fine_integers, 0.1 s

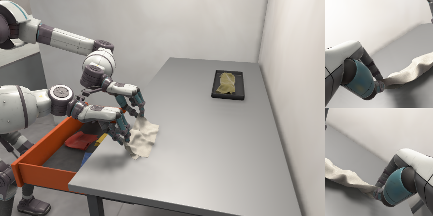R 861 -247 921, 47 2 -88, 88 3 47, 0, tips 21 49 152, 25 69 154, 9 56 79. L 855 -52 922, 48 0 -88, -88 -2 -48, 0, tips 22 -48 151, 25 -68 153, 9 -56 78. Base. Camera 1188 -982 1435, -22 87 -44, 97 24 0
86122,-24730,92061,19211,19873,4937,0,2143,4885,15205,2468,6873,15352,887,5591,7862,85518,-5244,92214,-19627,19241,-4922,0,2160,-4824,15140,2511,-6825,15310,876,-5620,7824,0,0,0

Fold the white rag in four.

84988,-24802,91088,18663,19275,5821,0,2431,6823,14484,2765,5112,14631,887,5595,7857,84367,-5251,91226,-19028,18675,-5665,0,2385,-6580,14458,2802,-5095,14591,876,-5625,7819,-7,0,0
